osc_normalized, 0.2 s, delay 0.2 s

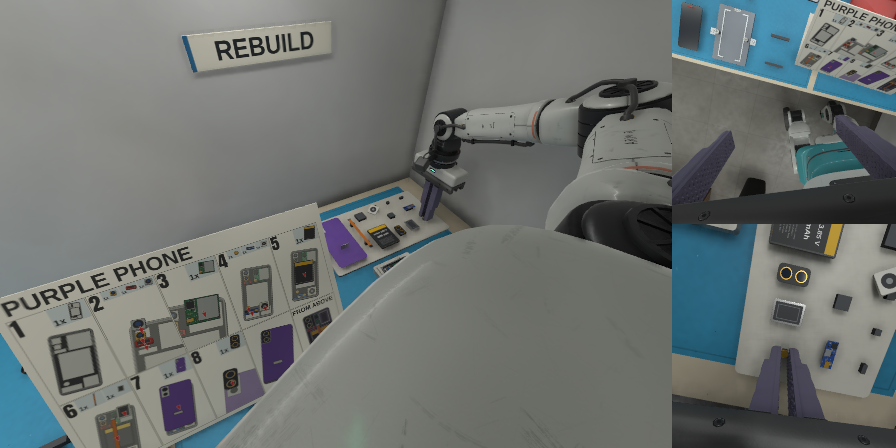R 300 -685 27, 0 0 -100, 95 -33 0, 9. L 329 176 509, 0 0 -100, 0 -100 0, 128. Base. Head -51 44. Camera 122 -64 562, 45 -56 -69, -78 -63 0

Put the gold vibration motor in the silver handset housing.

[-0.035, 0.074, 0.094, 0.000, 0.000, 0.000, 0.87, 0.000, 0.000, 0.000, 0.000, 0.000, 0.000, -1.00, 0.000, 0.000, 0.000, 0.000, 0.000]
